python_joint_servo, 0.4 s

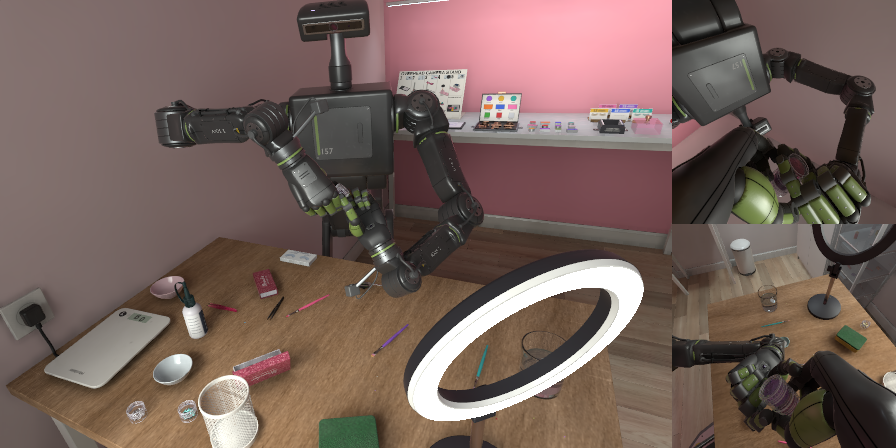R joints 102 28 -91 91 114 -67 43, 443 11 279, -55 24 -80, 77 51 -38, 0, tips 17 33 122, 18 48 122, 6 46 61, -10 43 56, -22 42 51. L joints 43 18 -53 68 4 94 -45, 450 20 313, 22 -40 89, 95 28 -10, 25, tips 13 -19 124, 15 -75 125, 6 -43 75, -10 -41 66, -21 -39 60. Torso joints 372. Base. Camera 1202 111 621, -89 -12 -45, -10 99 -8
right.servo_j([1.786, 0.496, -1.590, 1.589, 1.986, -1.174, 0.743])
right.gripper.move(0.000)
right.move_thumb(0.017, 0.033, 0.122)
right.move_index(0.018, 0.048, 0.122)
right.move_middle(0.006, 0.046, 0.061)
right.move_ring(-0.010, 0.043, 0.056)
right.move_little(-0.022, 0.042, 0.051)
left.servo_j([0.755, 0.315, -0.928, 1.188, 0.064, 1.641, -0.784])
left.gripper.move(0.025)
left.move_thumb(0.013, -0.019, 0.124)
left.move_index(0.015, -0.075, 0.125)
left.move_middle(0.006, -0.043, 0.075)
left.move_ring(-0.010, -0.041, 0.066)
left.move_little(-0.021, -0.039, 0.060)
torso.move(0.372)
base.move(0.000, 0.000, 0.000)

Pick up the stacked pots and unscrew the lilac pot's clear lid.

right.servo_j([1.789, 0.494, -1.589, 1.589, 1.985, -1.175, 0.741])
right.move_thumb(0.021, 0.071, 0.103)
right.move_index(0.025, 0.016, 0.101)
right.move_middle(0.006, 0.046, 0.062)
left.servo_j([0.756, 0.309, -0.929, 1.187, 0.063, 1.635, -0.782])
left.gripper.move(0.005)
left.move_thumb(0.015, -0.024, 0.124)
left.move_index(0.015, -0.066, 0.125)
left.move_middle(0.006, -0.044, 0.075)
